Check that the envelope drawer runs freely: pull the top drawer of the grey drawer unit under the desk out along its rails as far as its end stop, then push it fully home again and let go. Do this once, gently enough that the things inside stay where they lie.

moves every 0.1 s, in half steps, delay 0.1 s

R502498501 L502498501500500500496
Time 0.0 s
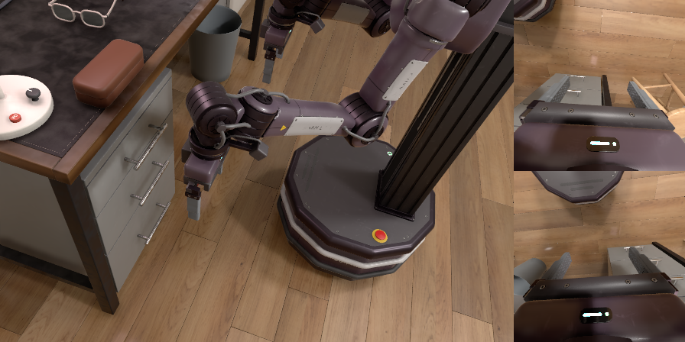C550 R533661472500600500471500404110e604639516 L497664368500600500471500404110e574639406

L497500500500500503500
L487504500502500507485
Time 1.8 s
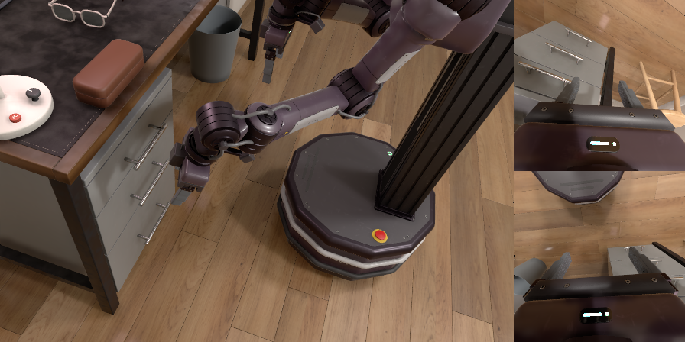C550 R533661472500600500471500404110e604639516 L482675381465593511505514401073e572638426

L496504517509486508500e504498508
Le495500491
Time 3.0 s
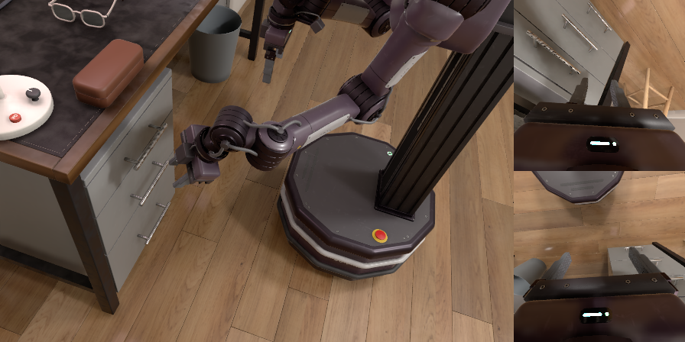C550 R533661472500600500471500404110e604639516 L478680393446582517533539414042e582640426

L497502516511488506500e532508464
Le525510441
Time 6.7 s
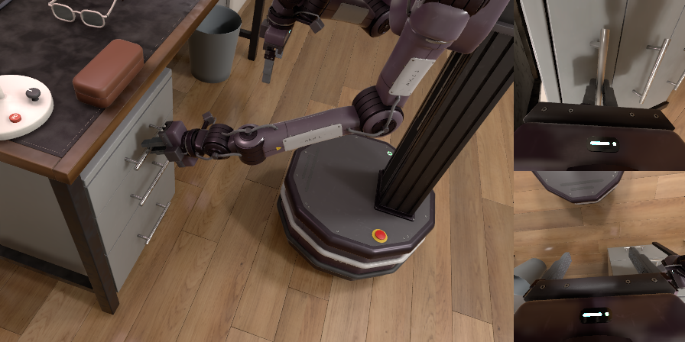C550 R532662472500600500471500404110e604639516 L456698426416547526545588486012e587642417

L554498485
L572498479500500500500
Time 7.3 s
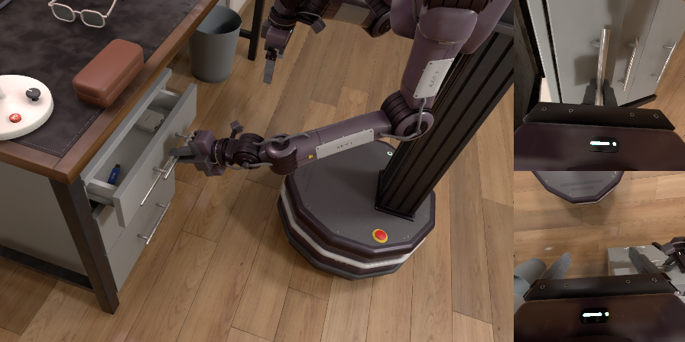C550 R533661472500600500471500404110e604639516 L477698419416547526545588486012e607641416

R502498501 L597498471
L599498470
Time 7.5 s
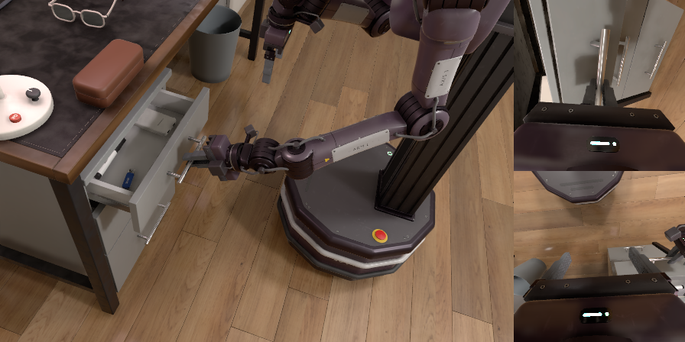C550 R532661472500600500471500404110e604639516 L488698416416547526545588486012e615639416

L599500470e575470487
L598500469e577464470
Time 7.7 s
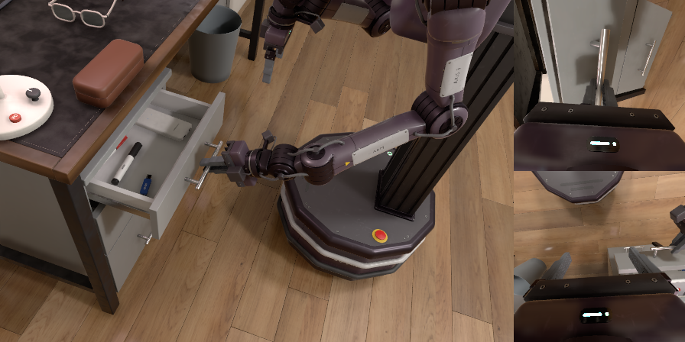C550 R533661472500600500471500404110e604639516 L498698413416547526545588486012e624635415

L599500470e576458467
L599500470e573452462
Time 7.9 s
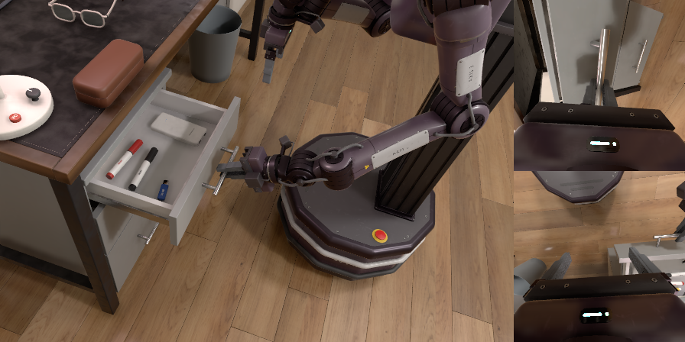C550 R533661472500600500471500404110e604639516 L506698411415547526545588486012e628633413

L599500470e567450469
L599500470e560452484
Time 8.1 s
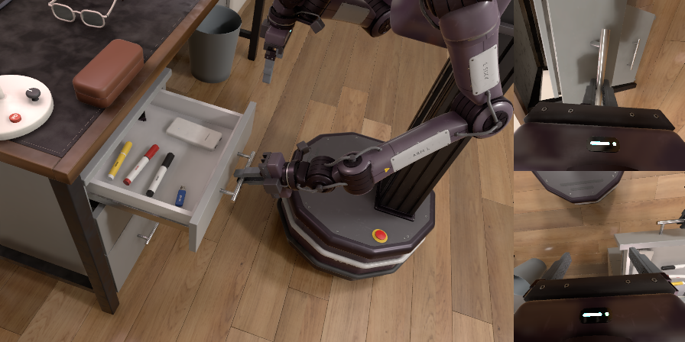C550 R533661472500600500471500404110e604639516 L517698407415547526544589486012e636628409

L599500470
L599500470
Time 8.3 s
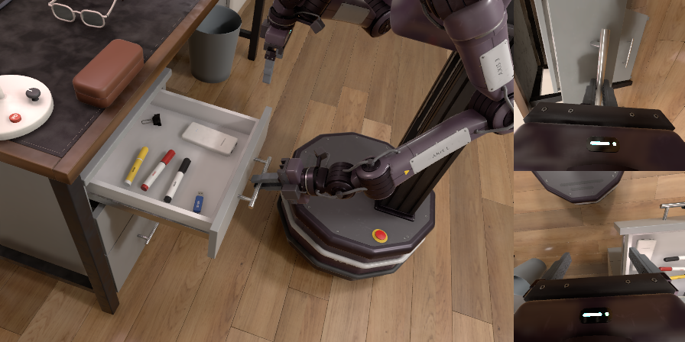C550 R533661472500600500471500404110e604639516 L530698403415546526544589486012e646620407

L595500472
L588500474
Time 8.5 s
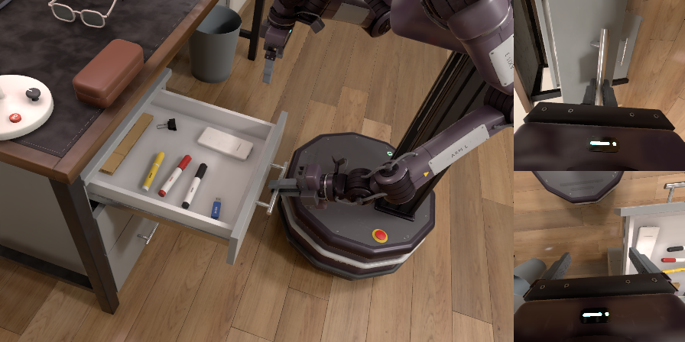C550 R533661472500600500471500404110e604639516 L538698401415546526544589486012e648617407

L579500477
L569500479e520472504
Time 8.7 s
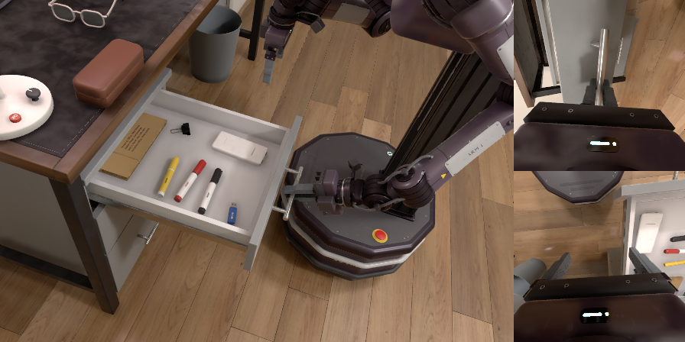C550 R533661472500600500471500404110e604639516 L549698397415546526544589486012e653611407

L558500483
L551500485
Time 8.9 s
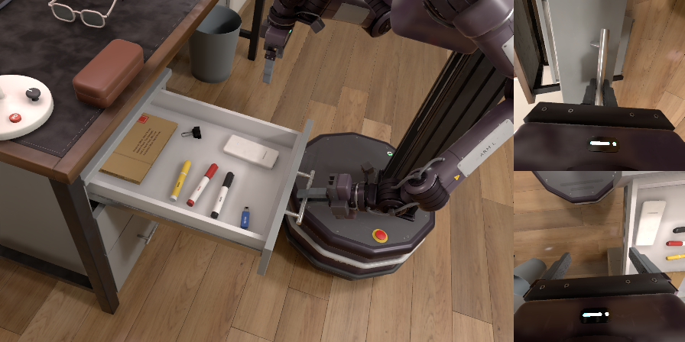C550 R533661472500600500471500404110e604639516 L554698396415546526544589486012e654609407

L543500489
L535500490
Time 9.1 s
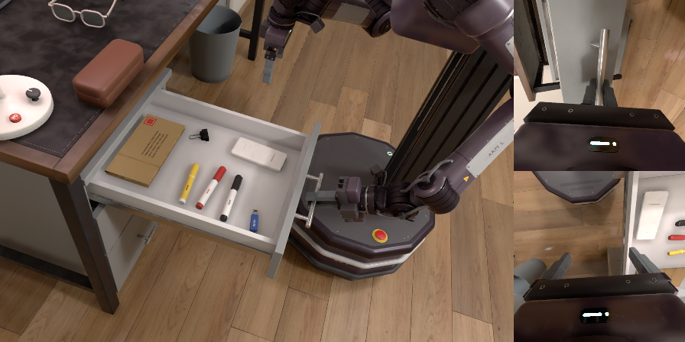C550 R533661472500600500471500404110e604639516 L560698394415546526544589486012e656606407

L529500493
L526500493
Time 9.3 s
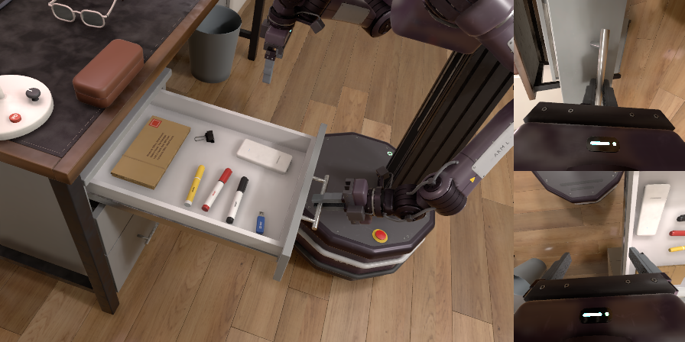C550 R533661472500600500471500404110e604639516 L562698393415546526544589486012e657606407

L521500494
L515500497
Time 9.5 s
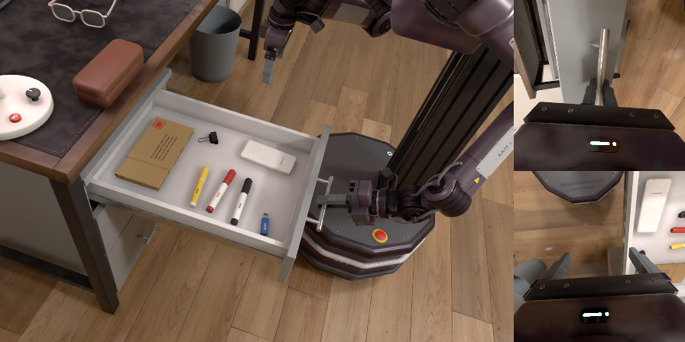C550 R533661472500600500471500404110e604639516 L564698393415546526544589486012e657604407

hold
hold
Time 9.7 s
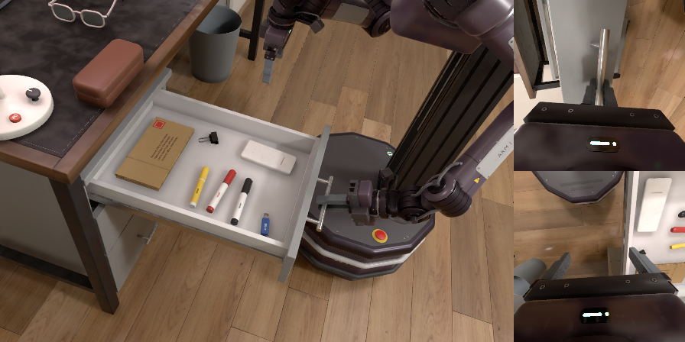C550 R532661472500600500471500404110e604639516 L564698393415546526544589486012e657604407

hold
L510502498
L503502500
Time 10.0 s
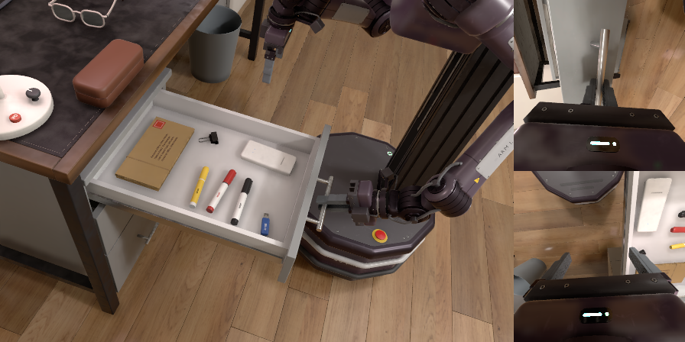C550 R533661472500600500471500404110e604639516 L564698393415546526544589486012e657604407

L492502504
L477502509
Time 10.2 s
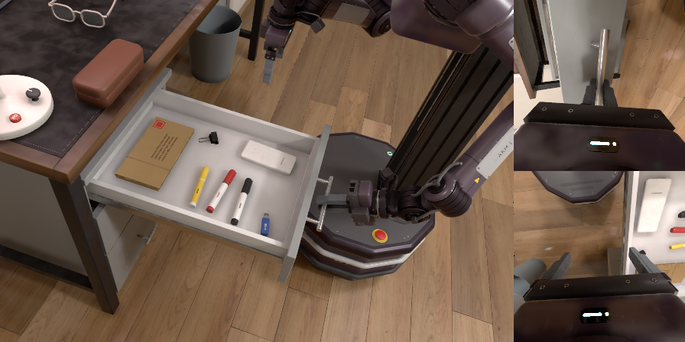C550 R533661472500600500471500404110e604639516 L564698393415546526544589486012e657605407

L456500513
L441500519
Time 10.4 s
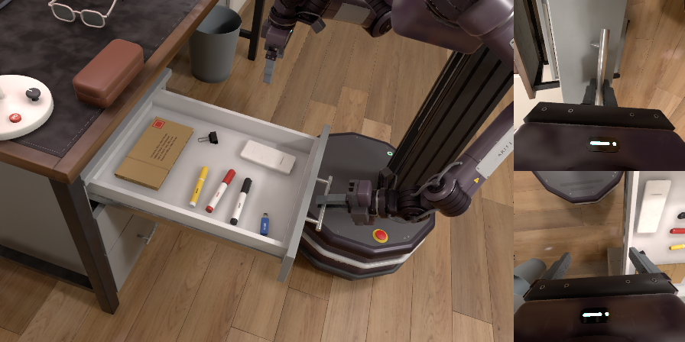C550 R533661472500600500471500404110e604639516 L563698393415547526545588486012e657605407

L427500523
L419500526
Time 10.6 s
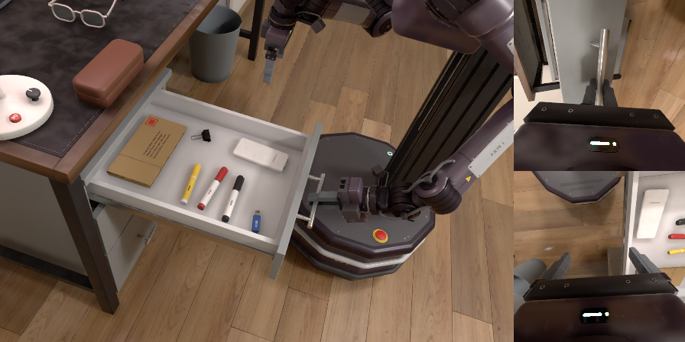C550 R533661472500600500471500404110e604639516 L556698395416547526545588486012e655609408

L410500527
L405500531
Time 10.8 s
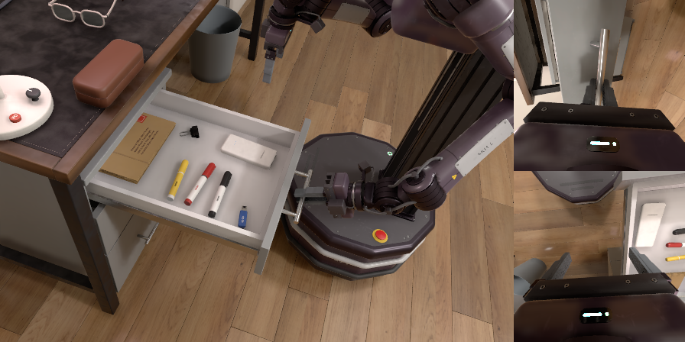C550 R533661472500600500471500404110e604639516 L547698398416547526545588486012e651614408

L399500531
L398500533
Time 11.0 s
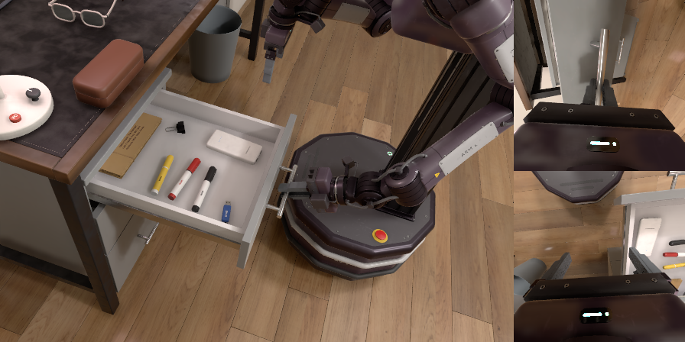C550 R533661472500600500471500404110e604639516 L539698401416547526545588486012e649616408

L399500531
L399500531
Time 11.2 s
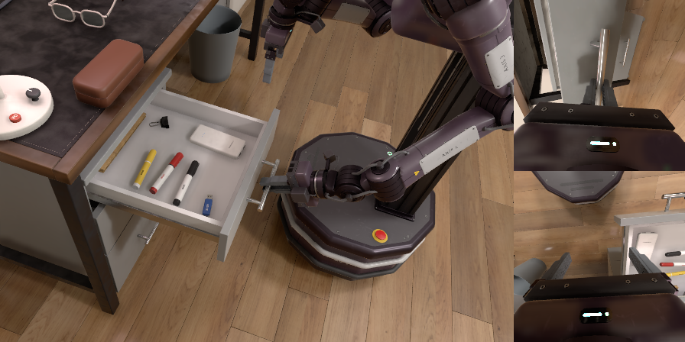C550 R533661472500600500471500404110e604639516 L525698405416547526545588486012e641625408

L399500531
L399500531
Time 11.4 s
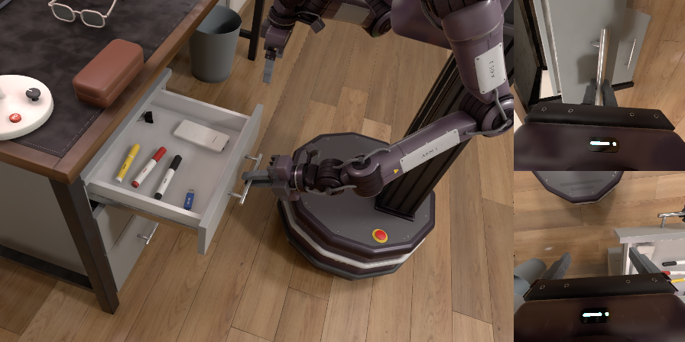C550 R533661472500600500471500404110e604639516 L514698408416547526545588486012e633630408

L402500531
L403500529
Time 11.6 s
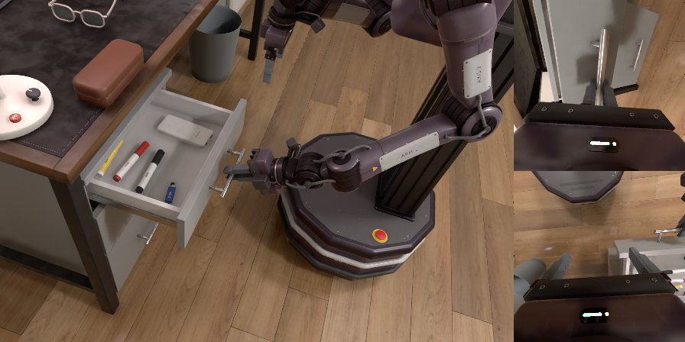C550 R533661472500600500471500404110e604639516 L502698412416547526545588486012e625634409

L403500529
L406500529
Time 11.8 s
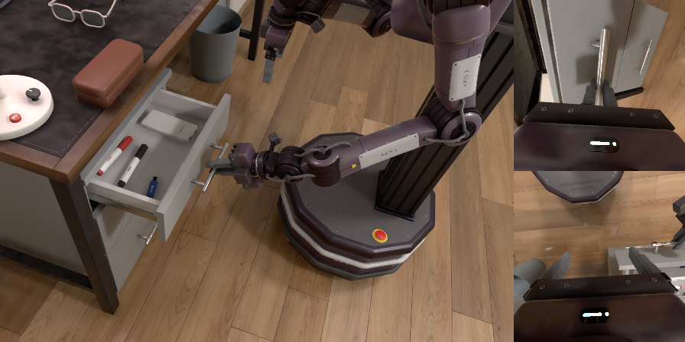C550 R533661472500600500471500404110e604639516 L491698415416547526545588486012e617638409

L413500527
L420500525
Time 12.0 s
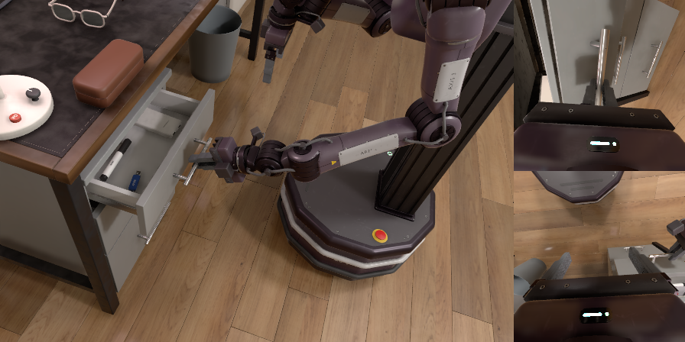C550 R533661472500600500471500404110e604639516 L483698418416547526545588486012e612639410

L431500521
L441500519
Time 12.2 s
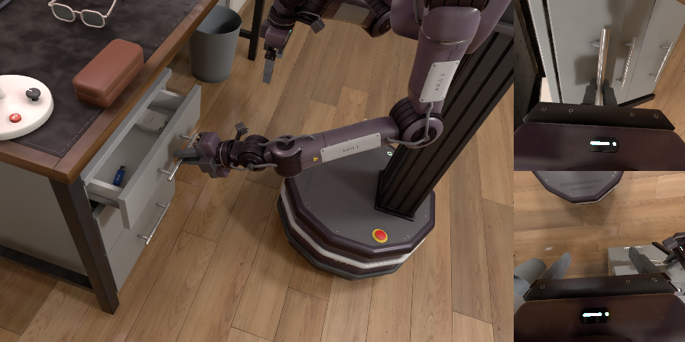C550 R533661472500600500471500404110e604639516 L472698421416547527545588486012e601642411

L452500515
L459498513
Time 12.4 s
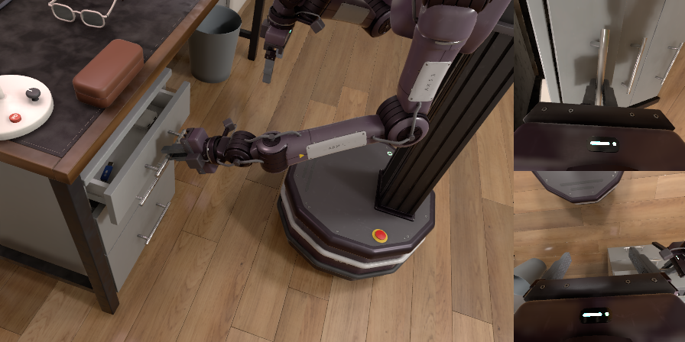C550 R533661472500600500471500404110e604639516 L466698423416547527545588486012e595642411

L467498512
L472498508
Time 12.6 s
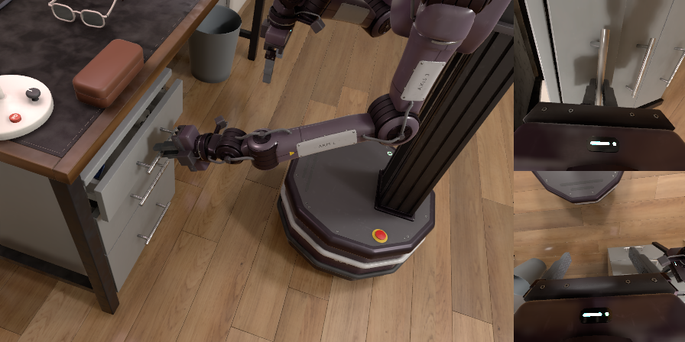C550 R533661472500600500471500404110e604639516 L461698424416547527545588486012e591642412

L475498508
L476498507
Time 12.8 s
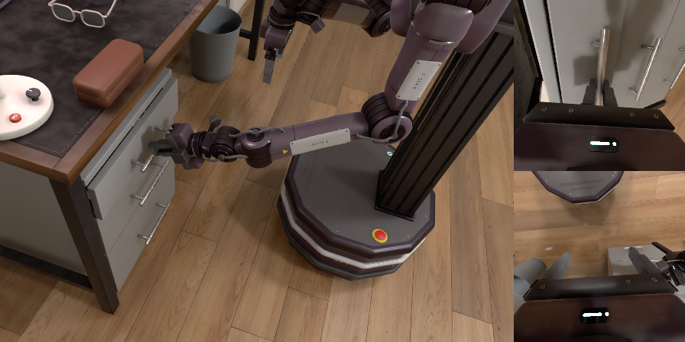C550 R533661472500600500471500404110e604639516 L458698425416547527545588486012e588642412

L489498504
L495498503
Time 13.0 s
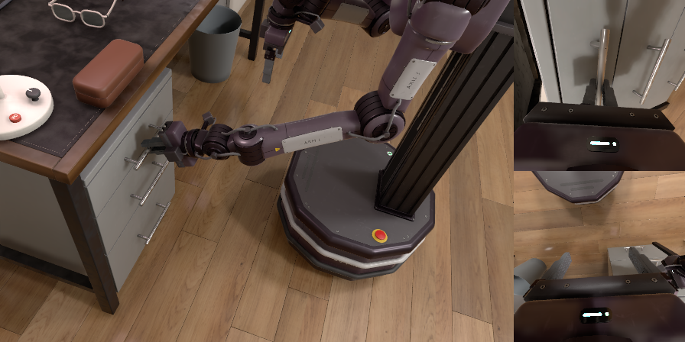C550 R532661472500600500471500404110e604639516 L456698426416547526545588486012e587642413

L493498502
hold
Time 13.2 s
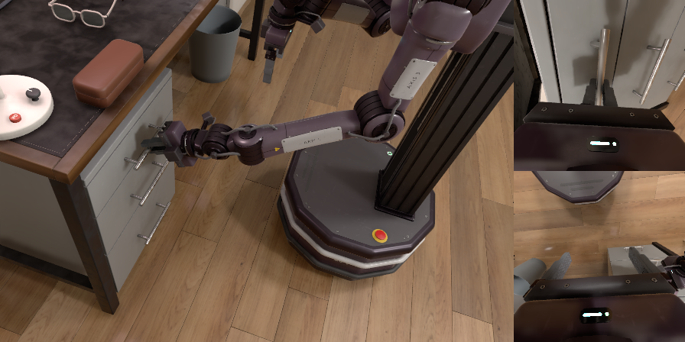C550 R533661472500600500471500404110e604639516 L456698426416547526545588486012e586642413

hold
L497498500499498502524
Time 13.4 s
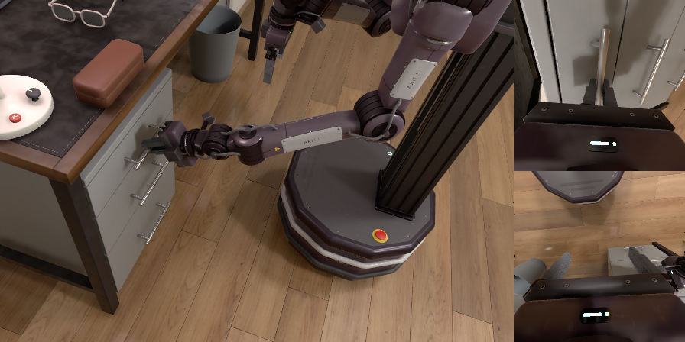C550 R533661472500600500471500404110e604639516 L456698426416547526545588486012e586642413

L500498500
L503498500
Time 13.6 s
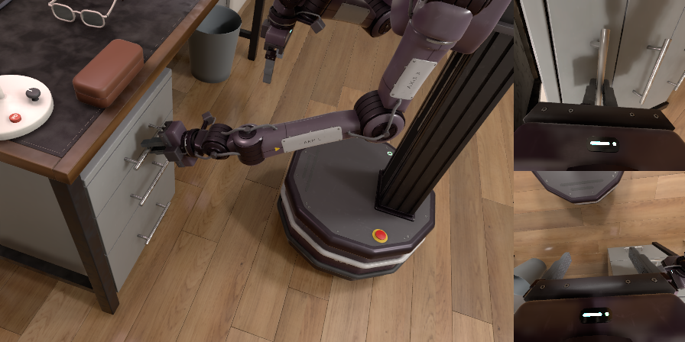C550 R533661472500600500471500404110e604639516 L455698426416547526545588486012e586642413

L503498500500500500500
L508494499
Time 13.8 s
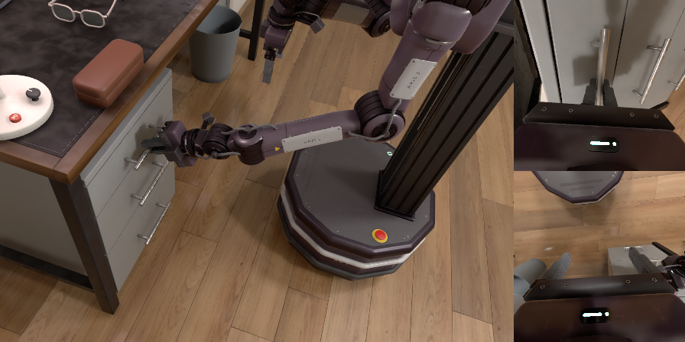C550 R532661472500600500471500404110e604639516 L456698426416547526545588486020e587642413

L515488497499500502510
L529482493
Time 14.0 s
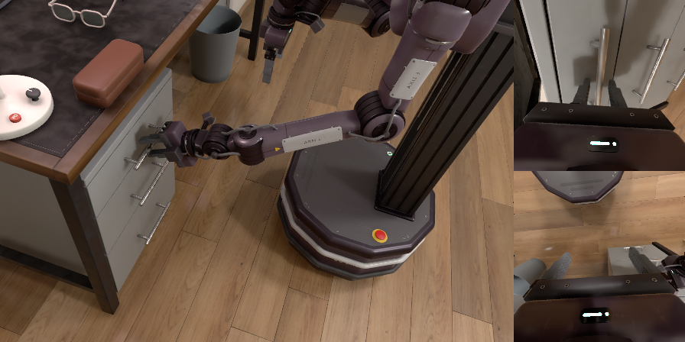C550 R533661472500600500471500404110e604639516 L456697426416547526545588486037e588642413

L543474489500500500540
L558468483500500500540
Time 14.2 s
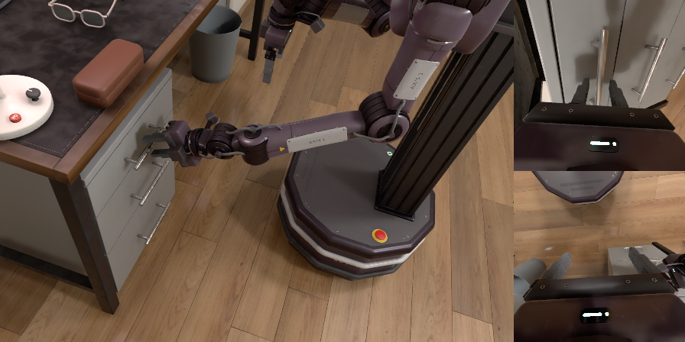C550 R533661472500600500471500404110e604639516 L459696425416547526545588486037e591642413

L569460479502500501540
L573458480502500501540
